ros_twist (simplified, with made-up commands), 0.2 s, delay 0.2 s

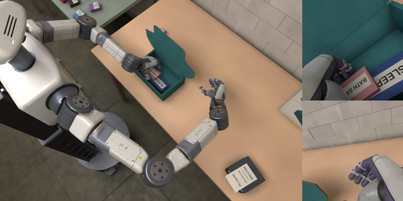R 584 -398 986, 7 80 -59, 100 -9 0, 42, tips 15 19 124, 21 75 125, 4 75 125, -13 76 121, -28 78 109. L 496 -99 834, 0 0 -100, -100 0 0, 69, tips 16 -8 125, 21 -96 127, 4 -89 126, -12 -90 122, -28 -91 108. Camera 140 -618 1933, 20 33 -92, 75 -66 -7

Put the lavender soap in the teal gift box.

right_twist: {linear: {x: 0.000, y: 0.000, z: 0.000}, angular: {x: 0.00, y: 0.00, z: 0.00}}
right_gripper: {position: 0.042}
right_thumb: {thumb_x: 0.000, thumb_y: 0.000, thumb_z: 0.000}
right_index: {index_x: 0.000, index_y: 0.000, index_z: 0.000}
right_middle: {middle_x: 0.000, middle_y: 0.000, middle_z: 0.000}
right_ring: {ring_x: 0.000, ring_y: 0.000, ring_z: 0.000}
right_little: {little_x: 0.000, little_y: 0.000, little_z: 0.000}
left_twist: {linear: {x: 0.000, y: 0.000, z: 0.014}, angular: {x: 0.00, y: 0.00, z: 0.00}}
left_gripper: {position: 0.091}
left_thumb: {thumb_x: 0.001, thumb_y: 0.028, thumb_z: 0.000}
left_index: {index_x: 0.000, index_y: -0.012, index_z: -0.008}
left_middle: {middle_x: 0.000, middle_y: -0.033, middle_z: -0.003}
left_ring: {ring_x: 0.000, ring_y: -0.032, ring_z: 0.000}
left_little: {little_x: 0.000, little_y: -0.027, little_z: -0.016}
